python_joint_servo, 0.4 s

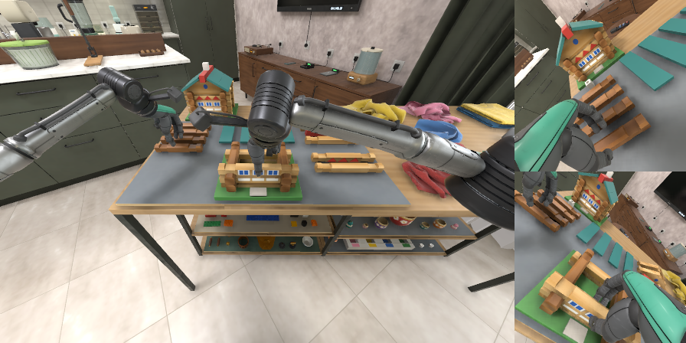R joints 97 28 -75 112 52 -96 77, 521 -3 94, 0 0 -100, 100 1 0, 20, tips 15 30 124, 24 65 125, 6 65 126, -10 43 56, -22 42 51. L joints 88 46 -61 78 59 -71 28, 696 274 66, -1 -1 -100, -100 0 1, 32, tips 14 -23 124, 24 -71 125, 7 -70 125, -10 -40 66, -22 -39 59. Torso joints 153. Base. Head 0 29. Camera 199 0 376, 73 0 -68, 0 -100 0
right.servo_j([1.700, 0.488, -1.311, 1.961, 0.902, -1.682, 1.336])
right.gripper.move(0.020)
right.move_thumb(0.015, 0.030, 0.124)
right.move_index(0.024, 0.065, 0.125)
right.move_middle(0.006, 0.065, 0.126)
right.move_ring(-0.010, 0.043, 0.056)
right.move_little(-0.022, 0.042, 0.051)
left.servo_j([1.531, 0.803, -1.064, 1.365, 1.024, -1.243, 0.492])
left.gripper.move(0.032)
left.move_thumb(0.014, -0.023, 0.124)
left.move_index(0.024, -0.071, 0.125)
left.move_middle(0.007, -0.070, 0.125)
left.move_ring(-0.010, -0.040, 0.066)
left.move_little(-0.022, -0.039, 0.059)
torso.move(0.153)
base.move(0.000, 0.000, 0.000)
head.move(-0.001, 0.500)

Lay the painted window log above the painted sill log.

right.servo_j([1.711, 0.486, -1.298, 1.958, 0.917, -1.689, 1.321])
right.gripper.move(0.027)
right.move_thumb(0.015, 0.025, 0.124)
right.move_index(0.023, 0.070, 0.125)
right.move_middle(0.006, 0.069, 0.126)
right.move_ring(-0.011, 0.043, 0.056)
right.move_little(-0.021, 0.041, 0.051)
left.move_little(-0.021, -0.039, 0.059)
head.move(-0.004, 0.501)
